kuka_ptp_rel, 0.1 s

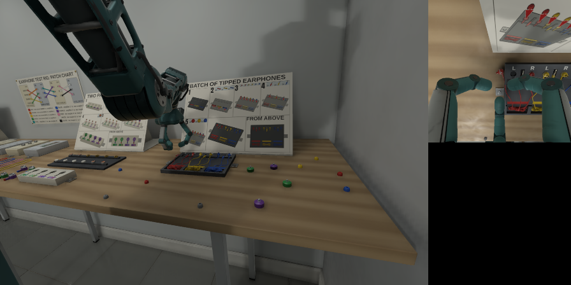R joints -72 32 71 29 -75 134, 192 512 42, -1 -1 -100, 47 -89 0, 31, tips 0 -24 136, 21 12 137, -20 12 136. Torso joints 685. Base. Camera 195 -172 255, 20 93 -30, 97 -24 -10

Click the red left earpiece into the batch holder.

PTP_REL {A1 -1.11, A2 2.84, A3 -4.66, A4 -3.27, A5 -1.56, A6 -4.80}
GRIP(31.4)
SET_thumb({thumb_x 0.0, thumb_y -1.7, thumb_z -0.6})
